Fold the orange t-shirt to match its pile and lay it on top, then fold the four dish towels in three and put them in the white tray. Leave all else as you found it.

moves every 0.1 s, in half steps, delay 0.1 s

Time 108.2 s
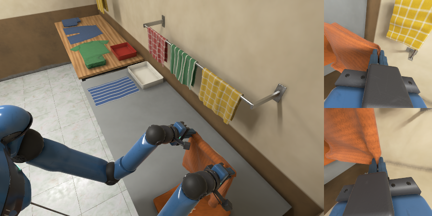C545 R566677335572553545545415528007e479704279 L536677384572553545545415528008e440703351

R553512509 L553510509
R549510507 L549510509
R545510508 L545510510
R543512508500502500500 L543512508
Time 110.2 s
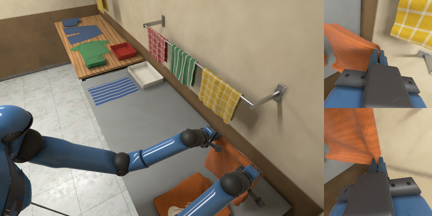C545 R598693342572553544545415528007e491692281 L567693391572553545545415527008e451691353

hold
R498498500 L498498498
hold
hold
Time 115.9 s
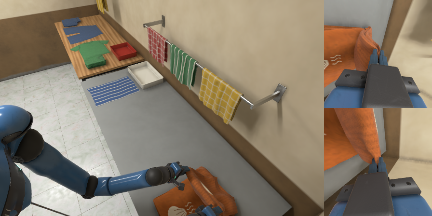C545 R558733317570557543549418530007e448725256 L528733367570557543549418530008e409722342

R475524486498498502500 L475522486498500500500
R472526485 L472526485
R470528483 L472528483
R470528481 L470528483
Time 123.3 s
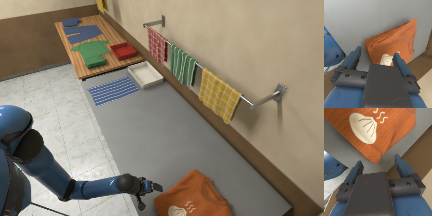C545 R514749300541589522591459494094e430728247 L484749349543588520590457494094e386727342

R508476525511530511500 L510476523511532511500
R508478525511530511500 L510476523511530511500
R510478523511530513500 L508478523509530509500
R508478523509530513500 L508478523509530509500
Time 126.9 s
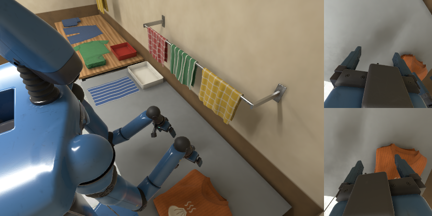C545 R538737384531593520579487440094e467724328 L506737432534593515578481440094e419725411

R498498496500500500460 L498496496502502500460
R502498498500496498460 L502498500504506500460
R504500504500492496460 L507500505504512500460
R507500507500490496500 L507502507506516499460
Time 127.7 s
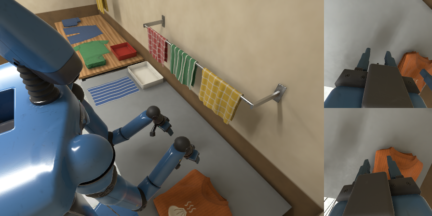C545 R539737385533592522584482448041e467724328 L507737433537591516566486426042e418725411

R506500503499488492500 L509498505510520497500
R507500505499488492500 L509498507510520497500
R507498507499488492500 L511498507512522497500
R507498507499486492500 L511498507514522497500
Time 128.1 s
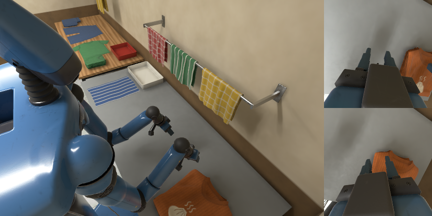C545 R540736386536590525587477456041e466725327 L509736434542589517553490416042e417725411

R507498505501486490500 L509498505514522497500
R506498503501488490500 L509498505514522497500
R509498505499488490500 L509498507514522497500
R509498507499486488500 L511498507514524495500
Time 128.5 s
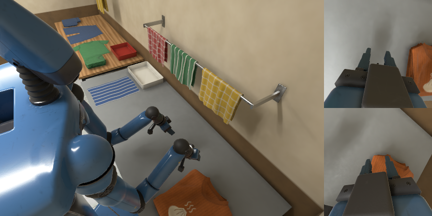C545 R542736387540587529589470465041e465725326 L511736436547586518538499407042e416725411

R509498507501486486500 L511498507516524495500
R509498507501486486500 L511498509518522494500
R507498507499486486500 L511498507518522494500
R509496507499486486500 L511498507518524494500
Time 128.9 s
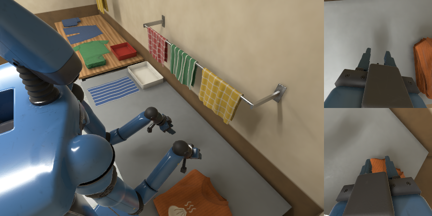C545 R544736389545583533589461475041e463726325 L514736437554582519520509403042e413726411

R509496507501486486500 L511496509520524494500
R509498507501486484500 L511496509522524494500
R509498507501486484500 L513496507522524494500
R509496507499486484500 L513496507522524494500
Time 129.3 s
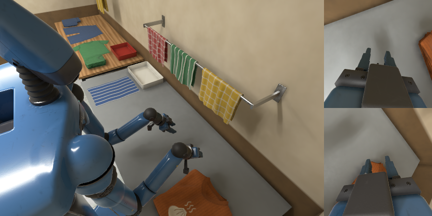C545 R546735391551577538586451485041e461726323 L517735439561576521503524403042e411726410

R511496507498486482500 L513496507523522492500
R511496509500486480500 L513496509523522492500
R511496507500486480500 L513496509526522494500
R511496507500488480500 L513496509528522493500
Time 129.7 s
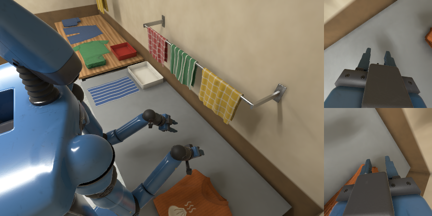C545 R548735393557570544579439495041e458727321 L520734441569569522488541410042e408727410

R511496509500488480500 L513496509527522491500
R511496509498488480500 L513496509527520491500
R511496507498488478500 L513496509528520493500
R511494507498488478500 L513496509529520493500
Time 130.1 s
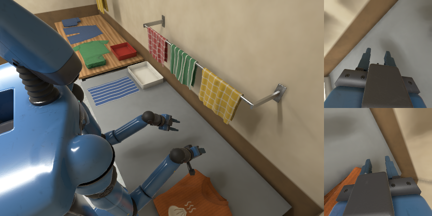C545 R551734394563561549569427503041e456727319 L523733443577560524477560424042e405727409

R511494507500490478500 L513496509529518491500
R511496509500490476500 L513496507529516491500
R511496509498490476500 L513494509531516493500
R511494509498490476500 L513494509533516493500
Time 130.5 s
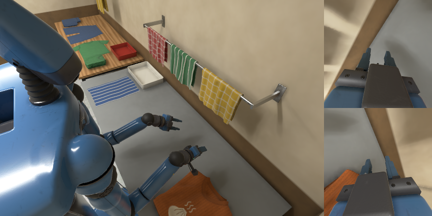C545 R554733396568550553554416509041e454727317 L526733445583549525471578444042e403727409

R511494507498492478500 L513496509529514493500
R506498503499496488500 L507496505518508496500
L502498502506502497500
hold
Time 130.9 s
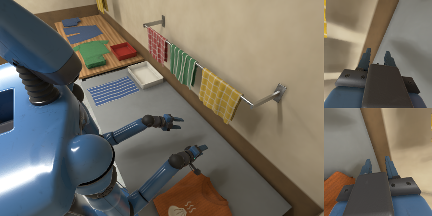C545 R555732398571542556543411513041e453727316 L528732446587541526471587461042e402727409

hold
R504496504499496488500 L506498501514506497500
R509494507498492478500 L513496507530510495500
R511494509498494476500 L513494509533510493500
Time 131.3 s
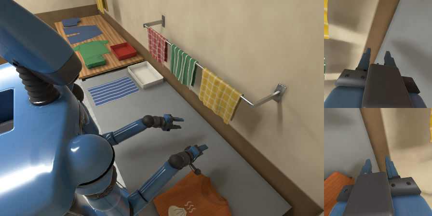C545 R556732398572538557537408514041e452727316 L529732447589537527471591469042e402727409

R513492509500494476500 L513492509533510491500
R511492509502496478500 L513490509527506489500
R511488507506498479500 L515490509517504486500
R511486509510498481500 L515486509510502483500
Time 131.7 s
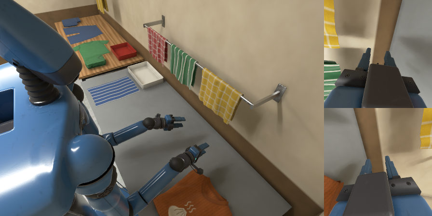C545 R559730400576525560520403515041e452727316 L532730449593524529477597491042e402727409

R513484509512500483500 L513484509508500479500
R513482509514500483500 L513484509508498479500
R511482509514500483500 L513484509506498479500
R511482507514500483500 L515482509506500477500
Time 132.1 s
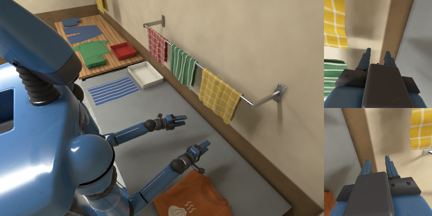C545 R562726402578508562506400505041e453727316 L535727451595508530492600498042e404727409

R511480509514500483500 L515480509508500477500
R511480507514502483500 L513480509508498479500
R511480507512500483500 L511482509506498479500
R511478509512500483500 L511480509506500479500
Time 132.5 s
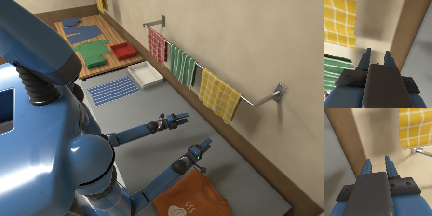C545 R564722404578490562492400494041e456727318 L538722453595491531509600503042e407727410

R511478509514500483500 L513478507506500479500
R511478507514500483500 L513478507508500477500
R511478507514500483500 L513478509508500477500
R511476507514500483500 L513478509506500479500
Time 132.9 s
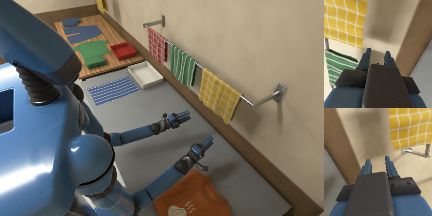C545 R566717406576474560479404484041e460726322 L541718455592473530526596508042e413726412

R509476507514500483500 L513478507506500479500
R509478507514500483500 L511480507508500479500
R509480507512500483500 L511480507508498479500
R511478507513500485500 L511480507506498481500
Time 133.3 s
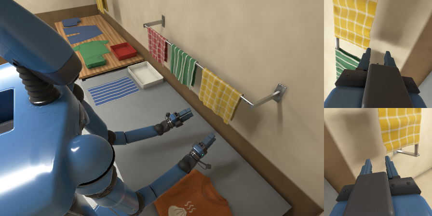C545 R569712407571457556466410473041e466725326 L544713456586457528541590514042e420724415

R511478507513500485500 L511480505506500481500
R509480505513500485500 L511480505506500481500
R509482505511500485500 L511482507506500483500
R509482505511500485500 L511484507506500483500
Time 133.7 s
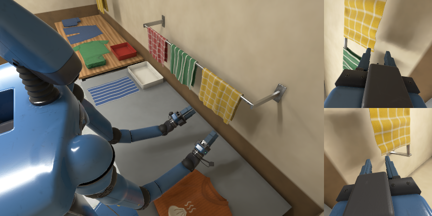C545 R571708409565444551456417465041e472722331 L546709458578443526554583518042e428721418

R507482505511500487500 L509484505504500484500
R504488504507500491500 L506488503503500490500
hold
hold
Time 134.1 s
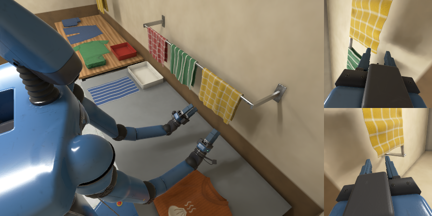C545 R572705410560435547449424460041e477720335 L548706459573436524561576521042e434718420

hold
hold
hold
R500500502 L500500500
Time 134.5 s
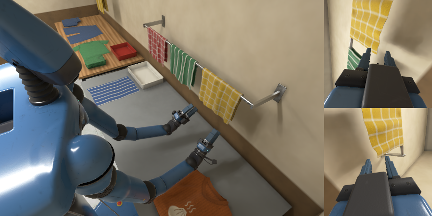C545 R572705410560435547449424460041e477720335 L548706459573436524561576521042e434718420

hold
hold
hold
R502492502502500498500 L502492504500498498500
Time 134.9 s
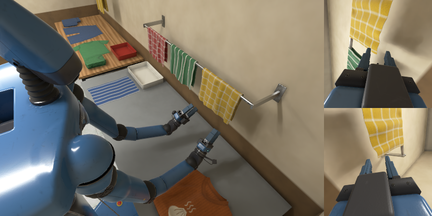C545 R572705410560435547449424460041e477720335 L548706459573436524561577521042e434718420

R507486505504500496500 L507486509502498496500
R511484509504500496500 L511484513503498494500
R513484511504500496500 L513482515501498494500
R515482511504500496500 L513480513501498494500
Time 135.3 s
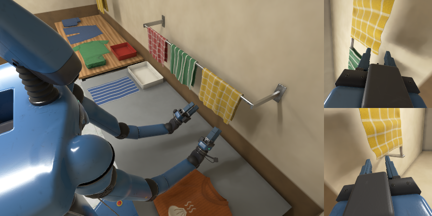C545 R574702412558432546447427458041e480718338 L550703461570432524564574523042e438716422

R515478511 L515478513
R517476510502500498500 L517474514502500496500
R519476512502502498500 L519474512
R519476512502502498500 L519476512500498498500
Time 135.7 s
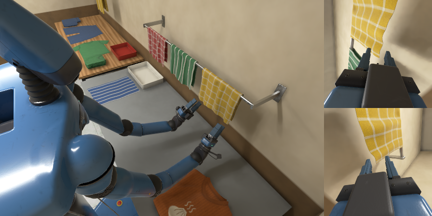C545 R578697414557430544445428457041e485715341 L554698464567430524566571524042e444712424

R517476512 L519478510
R515478509 L515478507
R511478505 L509478505
R504480502 L504480504
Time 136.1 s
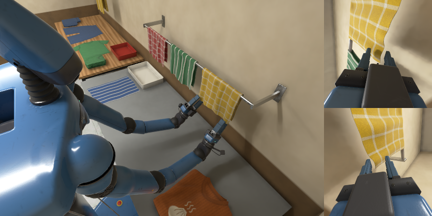C545 R582692416556430544444429457041e488713343 L558693466567430525566571524042e447710425

R502484502 L502484502
R500492500 L500490502
R500496500
hold
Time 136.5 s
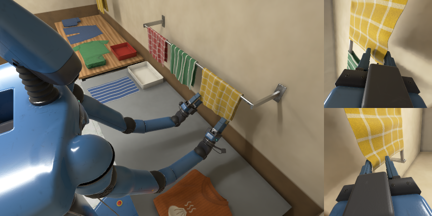C545 R582690416556430544444429457041e488713343 L558691467567430525566571524042e447710425

L500500498
R498500500500500500460 L500500498500498500460
R498500500500500500460 L500500498500498500460
R500498498500500500460 L498498500500500498460
hold
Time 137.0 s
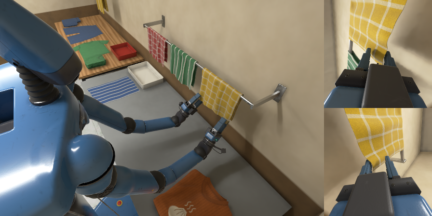C545 R582690417556430544445429457041e488713343 L558691466566430525566571525042e447710425

R500500500500500500464 L500500500
L500500500500500500490
L500500500500500500493
L500498500500500500482
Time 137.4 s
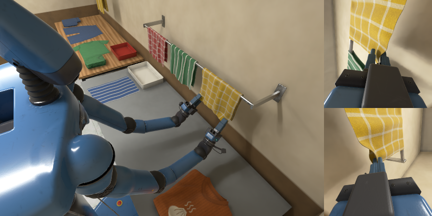C545 R582690416556430544445429457002e488713343 L558691466566429525566571524018e447710425

hold
hold
hold
hold
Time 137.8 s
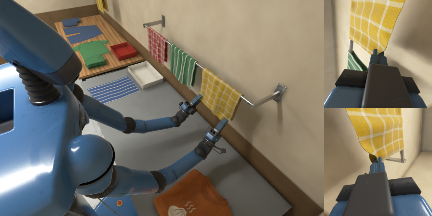C545 R582690416556430544445429457002e488713343 L558691466566429525566571524006e447710425

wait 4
L498500500
hold
hold
L500498500
hold
R498498498 L498498498500500502500
R491496495498500502500 L489496495500500504500
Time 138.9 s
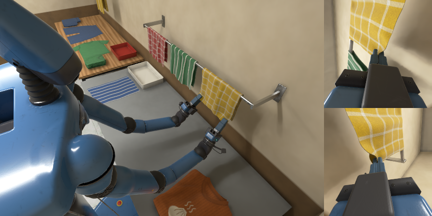C545 R582690416556430544445429457002e487713343 L558691466567430525566571524006e446710425

R483492492496500504500 L479492490499502506500
R475488486495498507500 L472486485497502508500
R470486485493498509500 L468484481497502510500
R470488483493500509500 L466484481497502510500
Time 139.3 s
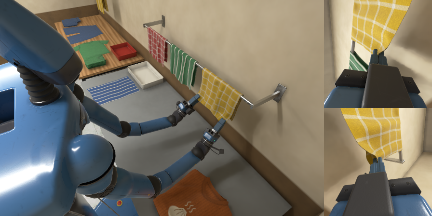C545 R577688414560435547449424460002e480718337 L553688464571435525561576522006e436717421

R474488484495500509500 L468486481497500510500
R479490488495500507500 L472490485497500510500
R481492490495498507500 L479492488497502508500
R489496495 L487494493
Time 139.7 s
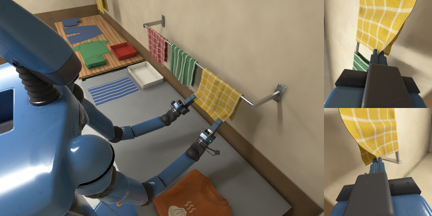C545 R572685411563441550454420463002e473722332 L546686460576441526555581520006e426722418

R498498498
hold
hold
hold
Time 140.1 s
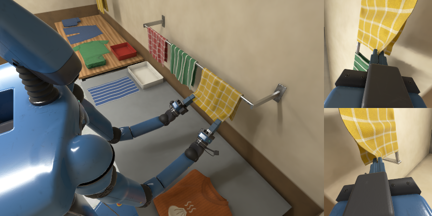C545 R572685411563441550454419463002e472722332 L546686460576441526555581520006e426722417

hold
R491488495495500507500 L491488495497500508500
R483478490487500513500 L483478490494500517500
R475472486486500517500 L475472486492500521500
